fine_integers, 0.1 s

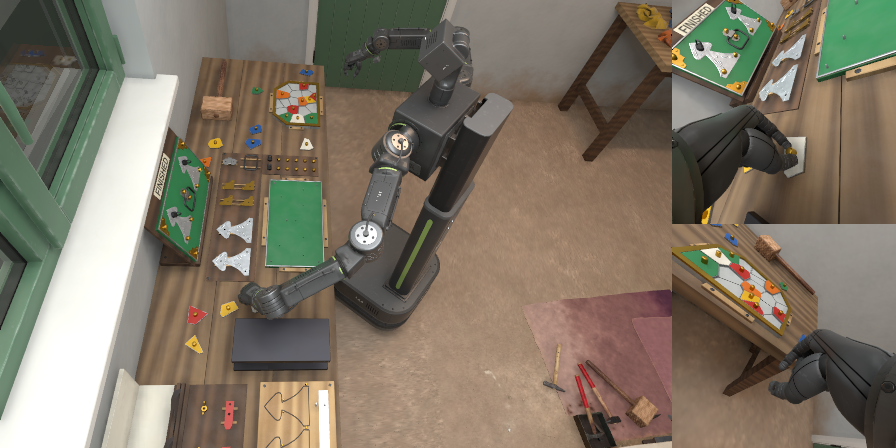R 541 -290 78, 0 0 -100, 85 53 0, 10, tips 13 24 104, 13 55 105, 5 37 62, -9 34 56, -18 33 50. L 148 730 18, 0 0 -100, -99 16 0, 2, tips 12 -28 105, 13 -49 106, 6 -36 62, -9 -34 55, -18 -33 50. Base. Camera -271 1123 1251, 27 -51 -81, -79 -60 11
54078,-29011,7785,15168,27509,77,971,1315,2372,10412,1269,5543,10525,538,3663,6223,-869,3380,5554,-1815,3252,4972,14800,73010,1830,-20354,23913,-47,195,1250,-2821,10507,1322,-4947,10633,565,-3606,6194,-851,-3398,5541,-1819,-3281,4992,0,0,0

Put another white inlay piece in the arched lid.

54062,-29004,7797,15170,27514,98,1005,1301,2363,10413,1309,5547,10502,533,3672,6243,-871,3372,5488,-1805,3253,4952,14796,72997,1819,-20356,23915,-48,0,1350,-3421,10307,1418,-4335,10517,476,-3612,6119,-852,-3397,5456,-1800,-3283,5003,-3,3,0
